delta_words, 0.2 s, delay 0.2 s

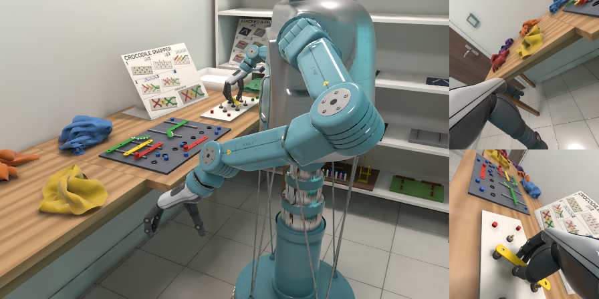R 43 516 1716, 0 100 0, -96 0 -29, 14, tips 15 31 124, 24 59 126, 6 61 125. L -113 541 743, 0 100 0, 100 0 -7, 96, tips 15 12 123, 21 -106 124, 4 -106 125. Base. Camera 569, 0 41 91, 100 0 0

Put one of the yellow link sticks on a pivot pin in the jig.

R down 4 away 1 tipnear 3 cw 2 tipleft 1 close 14t501508498i499494498m501497499
